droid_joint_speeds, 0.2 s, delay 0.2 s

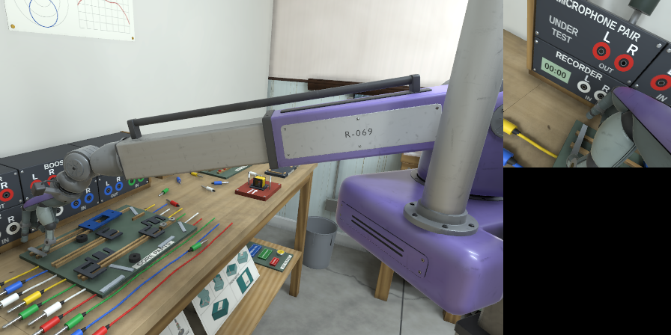R joints -59 77 273 2 -38 21, 462 760 47, -17 20 -97, 74 67 0, 37, tips 15 9 122, 15 85 123, 6 36 86, -8 31 78, -18 32 70. Torso joints 701. Base. Camera -312 568 466, 87 -37 -32, -38 -92 5

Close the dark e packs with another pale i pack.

[0.00, -0.07, 0.015, -0.05, 0.07, 0.08, 0.61, 0.000, 0.000, 0.000, 0.000, 0.000, 0.000, 0.000, 0.000, 0.000, 0.000, 0.000, 0.000, 0.000, 0.000, 0.000, 0.000, 0.000, 0.000, 0.00]
